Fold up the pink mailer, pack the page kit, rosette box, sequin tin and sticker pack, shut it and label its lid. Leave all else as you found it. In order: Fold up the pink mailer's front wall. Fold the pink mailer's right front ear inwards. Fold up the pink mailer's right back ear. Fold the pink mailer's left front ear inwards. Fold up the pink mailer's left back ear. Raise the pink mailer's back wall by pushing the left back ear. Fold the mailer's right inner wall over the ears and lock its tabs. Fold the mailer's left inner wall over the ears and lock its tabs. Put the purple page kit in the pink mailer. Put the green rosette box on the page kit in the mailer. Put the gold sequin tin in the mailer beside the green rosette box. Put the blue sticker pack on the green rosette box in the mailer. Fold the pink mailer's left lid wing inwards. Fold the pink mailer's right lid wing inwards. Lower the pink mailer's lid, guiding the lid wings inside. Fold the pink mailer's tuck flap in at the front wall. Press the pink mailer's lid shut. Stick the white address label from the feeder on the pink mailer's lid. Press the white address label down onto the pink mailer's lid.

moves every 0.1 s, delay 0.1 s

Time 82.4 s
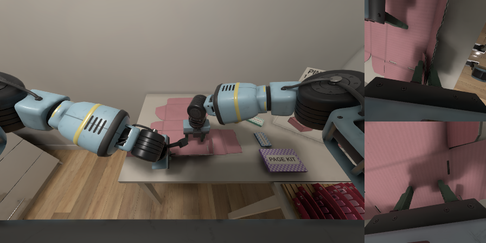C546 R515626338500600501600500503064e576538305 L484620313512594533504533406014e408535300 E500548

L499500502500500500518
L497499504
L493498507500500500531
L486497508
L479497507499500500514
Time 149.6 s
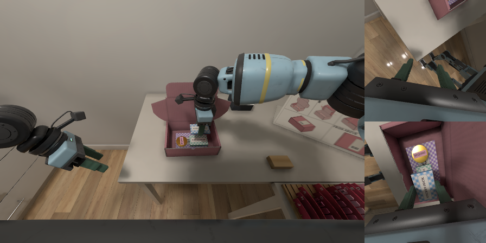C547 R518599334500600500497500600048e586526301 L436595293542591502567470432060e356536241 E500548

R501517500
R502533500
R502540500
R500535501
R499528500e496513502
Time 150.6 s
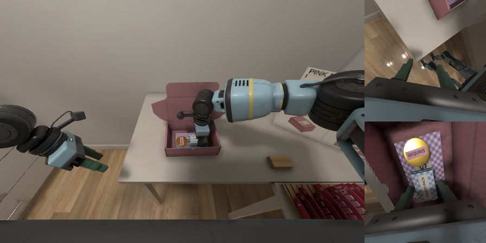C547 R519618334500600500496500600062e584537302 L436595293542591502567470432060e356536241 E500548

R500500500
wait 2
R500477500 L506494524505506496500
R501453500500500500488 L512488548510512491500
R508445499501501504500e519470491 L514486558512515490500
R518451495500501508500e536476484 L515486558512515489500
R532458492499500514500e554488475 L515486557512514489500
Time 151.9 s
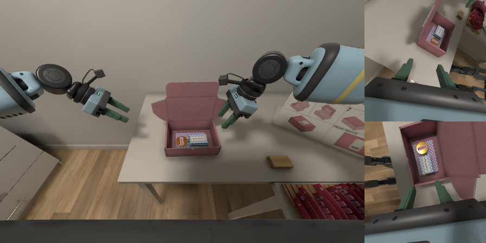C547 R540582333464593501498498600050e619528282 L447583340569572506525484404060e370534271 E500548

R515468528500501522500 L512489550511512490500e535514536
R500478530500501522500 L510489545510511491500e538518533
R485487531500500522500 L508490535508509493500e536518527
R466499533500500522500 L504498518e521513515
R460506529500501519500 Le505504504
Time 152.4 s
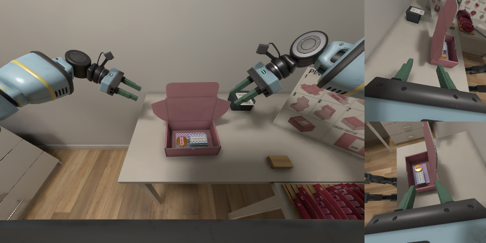C547 R546567347429571500499498600050e623535280 L453577365581558501501500400060e390543290 E500548

R474505515500501510500 L498500501501499500500
R492500504500501503500 L499499500
hold
hold
hold
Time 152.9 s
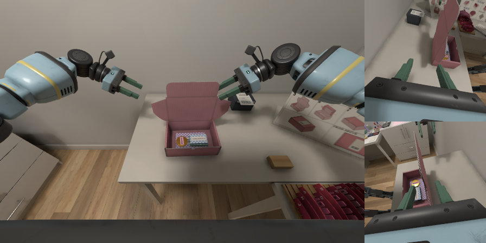C547 R536568355418557501500498600050e617541286 L453577366582557501500502400060e391543291 E500548

R500501499
R500501499
R500501500 L500500500
hold
hold
hold
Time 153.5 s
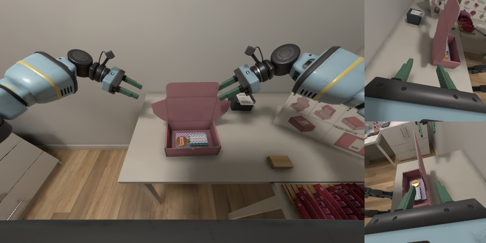C547 R536568355418557501500498600050e617541286 L453577366582558501500502400060e391543291 E500548

B499496501
B499489504
B498480508
B498475510
B497475510
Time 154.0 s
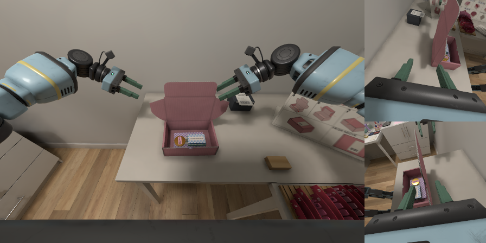C547 R536568354418558501500498600050e616541285 L453577366582557501500502400060e390543291 E500548

B498479508
B499488505
hold
hold
hold
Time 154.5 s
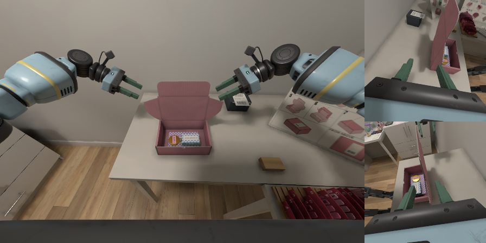C547 R535569355418557501500498600050e617541286 L453577366582558501501502400060e391543291 E500548

hold
hold
L500500500
hold
hold
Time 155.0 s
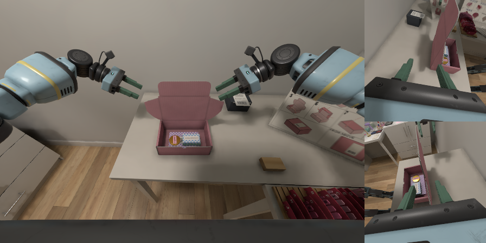C547 R535568355418557501500498600050e617541286 L453577366582558501500502400060e391543291 E500548

hold
R488509500 L506503502
R475518501 L511506504
R468522501 L513508503
R471519501500500500460 L513507502
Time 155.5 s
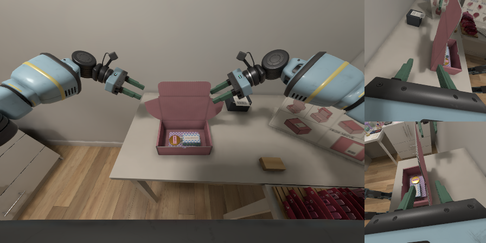C547 R529573355418557501500498600050e615543288 L456579367582558501500502400060e393544292 E500548

R482513500500500500460 L513507499
R494504500500500500460 L513507497500501500500
R500500500500500500466 L513508497
L513507496
L509505489
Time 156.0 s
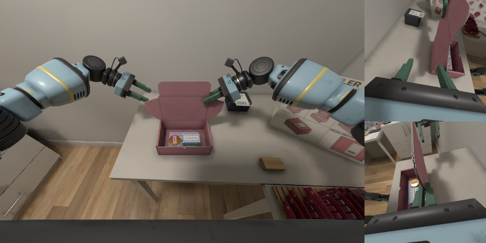C547 R522578355418558501500499600002e610545291 L463583367582558500499502400060e395546293 E500548

L505501481e483497490
L505500476e480496487
L508499477e483497488
Re501496499 L514500479
L520499482
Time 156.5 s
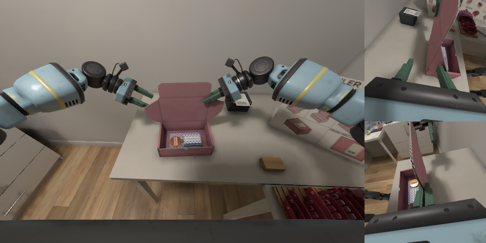C547 R523578354418558499498499600002e610545291 L466584357582558501500502400060e388546288 E500548

L525499488
L526500494
L526499500
L524500504500500499478
L520500505
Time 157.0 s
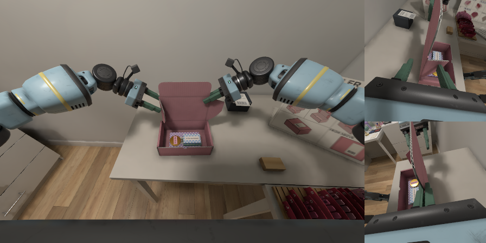C547 R523578355418558500500499600002e610545291 L479584353582558500499502400060e389546289 E500548

L514500503500499500460
L510499501500499500461e505496504
L508499500e504496503
hold
L503500501
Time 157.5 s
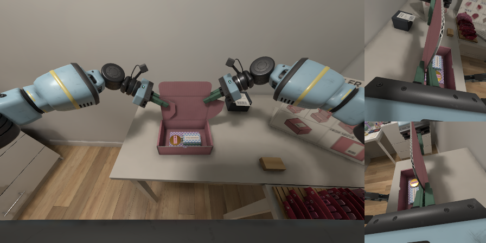C547 R523578355418558501500498600002e611545290 L484584353582558500499501400007e393545292 E500548

hold
hold
R498500499500500500538
R502501500500500500540
R518503500500501500540
R533504499500501500537
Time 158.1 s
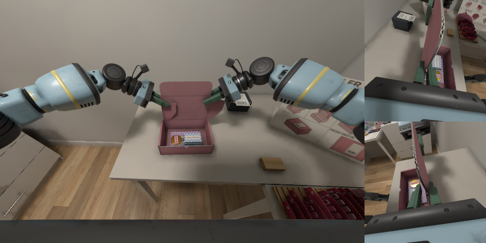C547 R523578355418558501500498600027e611545290 L485584353582558501500502400006e394545292 E500548

R539507497
R535509494e518503485
R523507484e520500482
R511503474e521498480
R503501471e518498482
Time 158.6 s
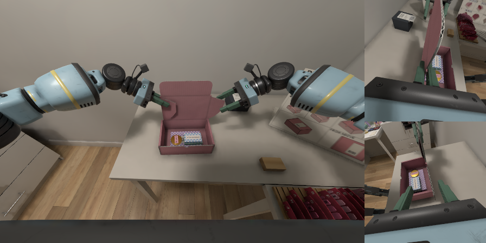C547 R540581351418557502501498600064e621546282 L485583353582558501500501400006e393545292 E500548

R497501472e515499484
R490501475e510499489
R485501478500499500500e505499494
R480501482e500498500
R477501488
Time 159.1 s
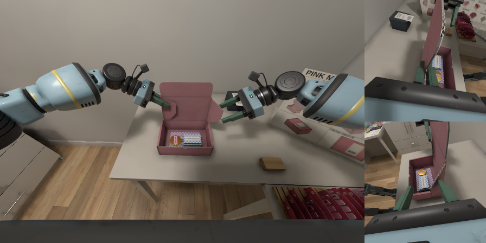C547 R537581338418557502501497600064e628546275 L485583352582558498497501400006e394545293 E500548

R477500494
R481500498501499500484 L501500500501499500500
R489505498507500500500 L501501495507499500500
R495510495515500500473 L500502488515499500500
R499515493521500500500 L500504482521499500500
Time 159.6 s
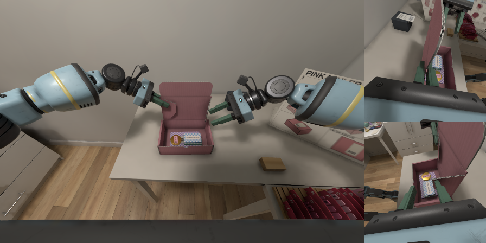C547 R528582335418558504501493600048e626546276 L485584352582558502499505400006e392545291 E500548

R500517492524499500475e512506484 L500506479524499499500e474499480
R500517494525500500500 L500509479525500499500
R500517495525500500486 L500510480525500500500
R500515495522500500500 L500511483522501500500
R500513495518500500500 L500510486518501500500
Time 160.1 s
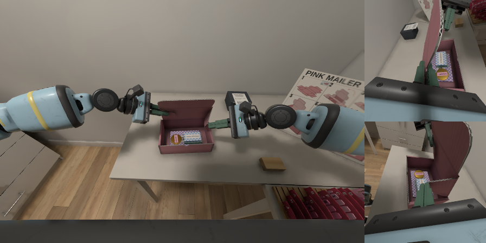C547 R527591331418551528500452588000e632550269 L485587342581551528501548412006e380544282 E500548

R500511496516500500500 L501510487515501500500
R500510497512500500500 L502508489511502500500
R500509498510500501500 L502507491509502500500e494517493
R499508497509500501500 L502507492508501500500e494527491
R500506498507500500500 L501506494507500500500e496523492
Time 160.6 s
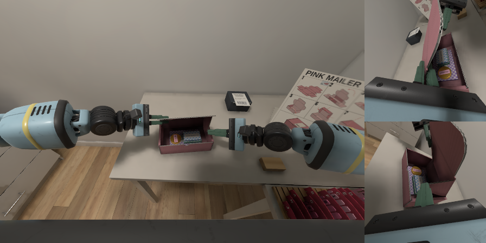C547 R527597329418541540500430571000e634553265 L485591337582542540500569428006e376546278 E500548

R500503499 Le498512496
hold
L500501500
hold
R502499502
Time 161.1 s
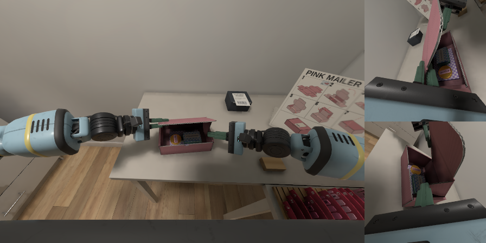C547 R527599328418538543500426567000e634555264 L485592335582539542500573432006e375552276 E500548

R505498504500499499500e501500498
R507496506500498500500e502504495
R508496505499498500500
R509494506500498500500
R509494506500497500500
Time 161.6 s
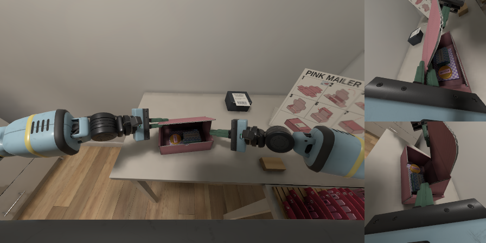C547 R530598330417539540498426568000e635556262 L484592336581539543501573432006e375552275 E500548

R508495506500497501500
R508496506500498500500
R509496506500498500500
R509494505499498500500
R507487505491504501500
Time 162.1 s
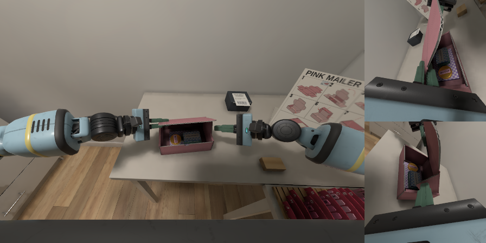C547 R535595333415539537495426567000e635559260 L485592335582539542500573432006e375552276 E500548

R505479505482511502500
R502476504479514502500
R500477501479515502500e501470506
R498478500479515502500e499470507
R496478500478516502500e496474509
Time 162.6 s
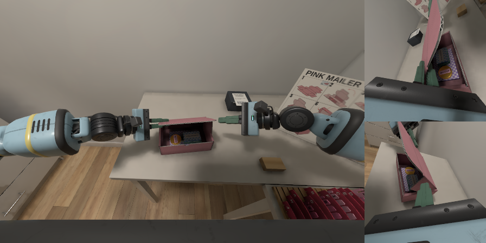C547 R537585335421547539511448585000e636548261 L485592335582539542500573432006e375552276 E500548

R494479499476516502500e494478511
R488483497478517502500
R481487495482517502500
R477490494484518503500
R472493492484519504500e483501523
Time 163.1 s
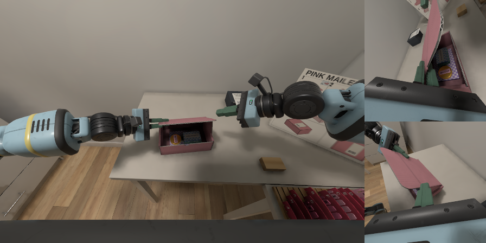C547 R532574334431560541540484590000e633537268 L485592335582539542500574432006e375552276 E500548

R468495491484520504500e477512529
R464497490482522504500e471512534
R460496489480524505500
R456495488479526505500
R455496487479527504500
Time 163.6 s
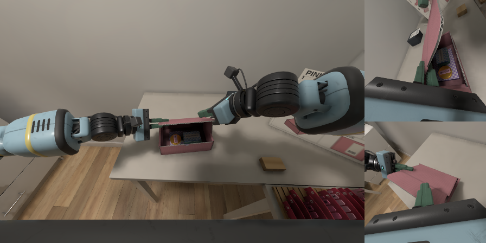C547 R513572329443569545571514569000e619539284 L485592336582539542500573432006e375552276 E500548

R459502484481524504500
R469517479485518504500
R482529479490512503500e477512511
R493533484e490515504
R498533493
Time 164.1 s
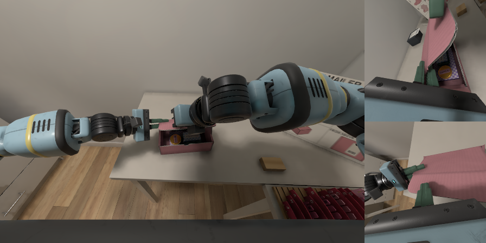C547 R495577320455579542589535530000e597540298 L484593335582539542499574433006e375552276 E500548

R499534502499500500500
R498531510
R497527517
R498521518
R498513511
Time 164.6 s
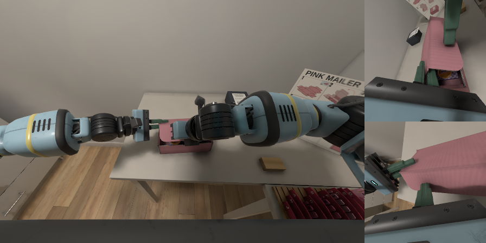C547 R495592322456579543589535528000e596549298 L484594336581540542498574433006e375551276 E500548

R500507505 L502497500500500498500
hold
L502497499
R501505501 L502499498502501498500
R499512501500501500500e499505500 L502504494508501499500
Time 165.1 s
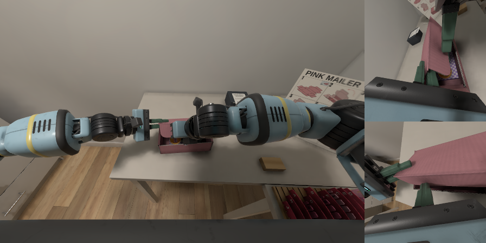C547 R494595325456579542589535529000e596551298 L484594336581540543499574433006e375552276 E500548

R498518501500502500500e497507501 L502509491514500499500
R499520500 L502512490517500499500
R499517499 L502512490516501500500
R500512499 L502511491514501500500
R501506499 L502510492511501500500
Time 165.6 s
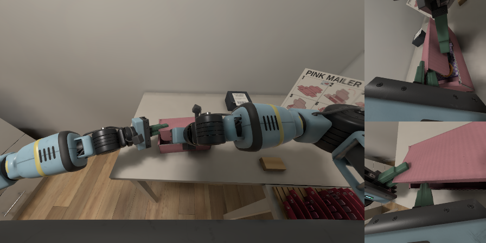C547 R494602324457579543590535527000e595554298 L484598333581529551498588453006e374571267 E500548

R501502500 L502510494509501500500
R500500501 L502509495507501500500
L501506497504501500500
L501503497
hold
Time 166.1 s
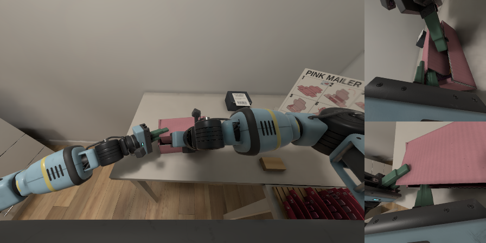C547 R493605323457580542590535527000e594556298 L485601331580521555498594467006e376581260 E500548

R501498502
R504492500500500499500
R511478494500499497500
R516467495499500495500
R516467508498501495500
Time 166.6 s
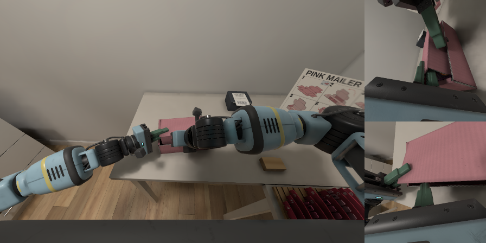C547 R495601321458581541590534527000e596553298 L485601331580521556498594467006e376582260 E500548

R512479520497501496500e504478500
R509498525496501496500e500489501
R506511521496501497500e498500501 L500501500499500500510
R502511511 L500501500499500500509
L495499496500501500500
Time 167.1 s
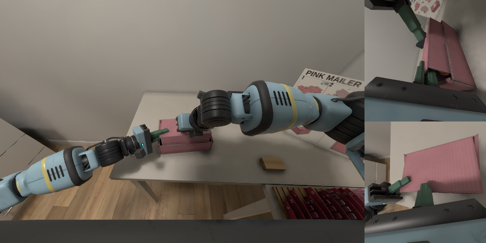C547 R501594329465586537593528523000e597546298 L485602331581521555498594467010e376581260 E500548

R500502499 L483495487
L469491480
L461489475
R500504499 L466491477
R500512496 L482495487
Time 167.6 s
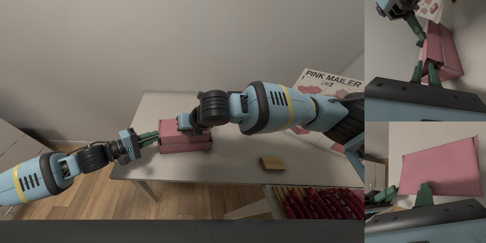C547 R501595330465586537593528523000e597546298 L474599323581521554497594467015e367574251 E500548

R501519494
R501520496
R501516498
R500513498
R500510499
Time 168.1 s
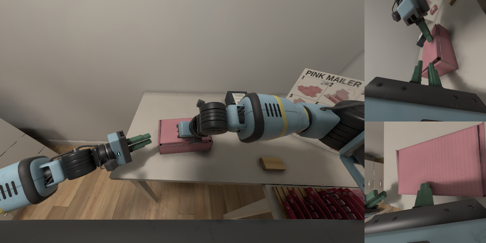C547 R501603328465586537593528523000e597551297 L469598320581521554498594467015e363570246 E500548

R500507499
R500504500
hold
hold
hold
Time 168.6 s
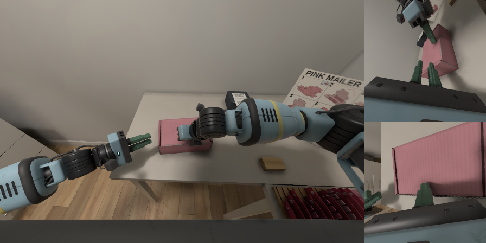C547 R501606328465586537593528523000e597553297 L469598320581521554498594467015e363570246 E500548

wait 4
R506485503502499498536e502485501 L498499506491495506485
R512469506503498495500 L496499513481489511500e500478521
R527473514508494489500 L494498515476486514500e503478526
R543493522513489481500 L493500513474487515500e508483530
R553504528516487476500 L493499514474487515500e513486535
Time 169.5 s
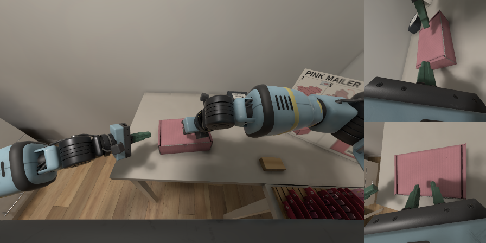C547 R510598332473586542594514531035e600544297 L467598325567548556491581442000e364563254 E500548

R556504531517487474500 L493499513473486516500e519487539
R556504531518487474500 L492499512473485516500e523486541
R555503530518487475500 L491497512473485515500
R555504530517487475500 L491497511473486516500
R554502530517487475500e520498485 L492496510473486516500
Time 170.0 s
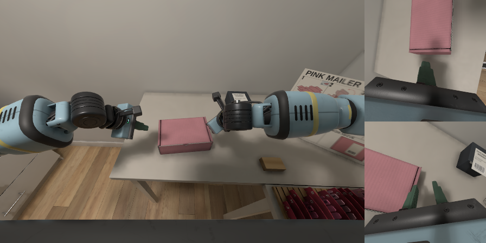C547 R539600348499576566577459549036e610538291 L462596331535587536493540409000e374556274 E500548

R554502530518487474500e519499485 L492496510473485516500
R553502529518487475500e519502484 L493496509474486515500e538482533
R553502529518487475500e519505483 L495496506481490511500e528484522
R552501529518487475500e519506482
R551501528518487475500e518515481
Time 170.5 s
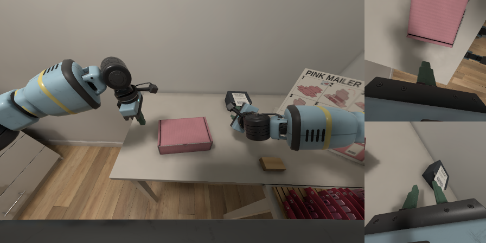C547 R568601364509548587535416542036e621539282 L458594336507600501510500400000e391547291 E500548

R550501528517487476500e518519480
R536501520512491483500 L500500500500500500500
R516502508505496492500
hold
hold
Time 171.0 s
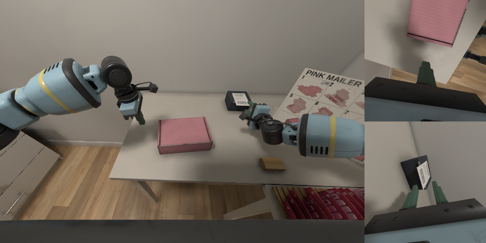C547 R586601374506526596501404526036e628544274 L458593335507600501510500400000e392547291 E500548

R498508513501499501494
R497515526
R498514529500499500500
R499508524
R500503514 L500500500
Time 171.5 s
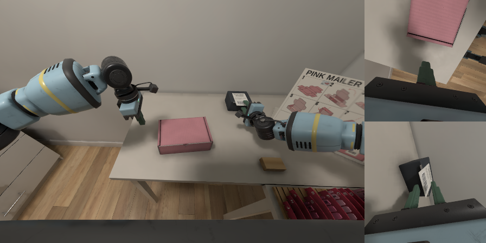C547 R585606384505525597501403525030e623548279 L458593335507600501510500400000e392547291 E500548

hold
R500500500
R500500499500500500470
hold
R500500500
hold
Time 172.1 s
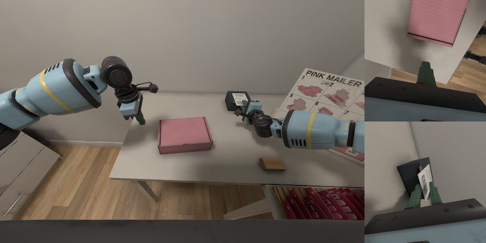C547 R585606386504526597501403526014e621549281 L458593335507600501510500400000e392547291 E500548

hold
hold
hold
hold
R500492500e501491500
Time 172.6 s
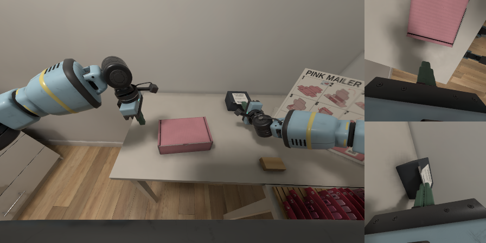C547 R585606386505525597501403525000e621549281 L458593335507600501510500400000e392547291 E500548

R500479500e503483499
R499460498
R496454494
R481461485500499500500
R465476476499498500500e501484498
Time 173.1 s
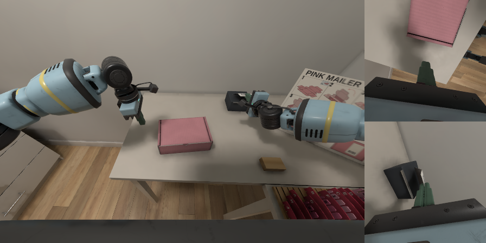C547 R584589384504525597501403525000e624540279 L458593336507600501510500400000e392547291 E500548

R453489469500497500500e495491505
R448498466500497500500e488498512
R447505465500497500500e484503516
R446502466500497500500e479505519
R446503465500497500500e476506521
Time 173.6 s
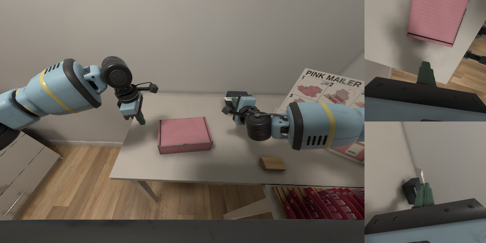C547 R558586367499526597500403526000e621536282 L458593336507600501510500400000e392547291 E500548

R446502465500497500500e471506523
R447503465500498500500e465508525
R447503465500498500500e461510525
R447503465500497500500e457512523
R447503466500497500500e453514521
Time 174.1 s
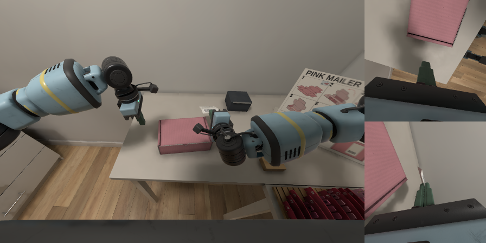C547 R529587348495526596498403526000e604541294 L458594336507600501510500400000e392547291 E500548

R447503465500497500500e448515519
R450503467500497500500e449515515
R469501480
R489500493
hold
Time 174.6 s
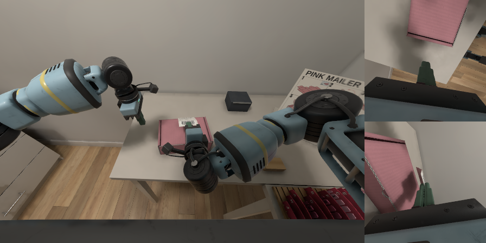C547 R506589333490526596497403526000e581548303 L458594336507600501510500400000e392547291 E500548

R501500501
hold
hold
R499511501 L527502503
R499523501 L554504506
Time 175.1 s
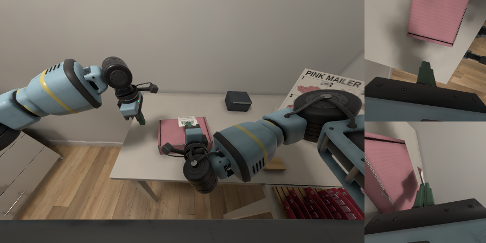C547 R506589333490526596497403526000e580548303 L459594336507600501510500401000e392547291 E500548

R501527499 L567507508
R501524497e494514499 L565508508e555500521
R499522494e493512499 L563512506
R500519494 L559516505
R501512496 L545522503
